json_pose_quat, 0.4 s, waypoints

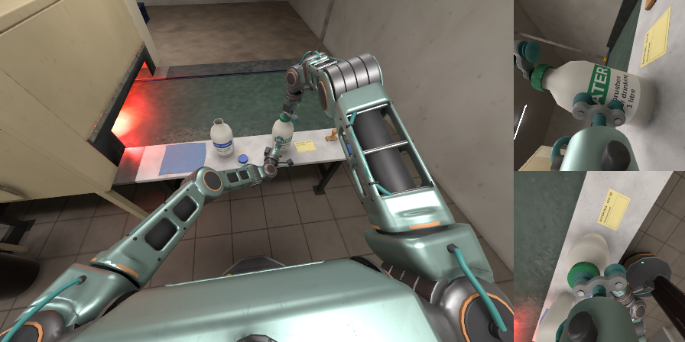R 711 -236 210, 1 0 -100, -77 -64 0, 0. L 686 -196 92, 88 -47 0, -1 -2 -100, 0. Camera 119 -9 716, 55 -7 -83, -13 -99 0
{"right": {"position": [0.711, -0.236, 0.210], "rotation": [0.001, 0.906, -0.424, 0.004], "gripper": 0.000}, "left": {"position": [0.686, -0.196, 0.092], "rotation": [0.360, -0.369, 0.602, -0.609], "gripper": 0.000}}

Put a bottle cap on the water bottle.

{"right": {"position": [0.705, -0.224, 0.209], "rotation": [0.013, 0.765, -0.644, 0.001]}, "left": {"position": [0.686, -0.197, 0.091], "rotation": [0.359, -0.370, 0.605, -0.607]}}
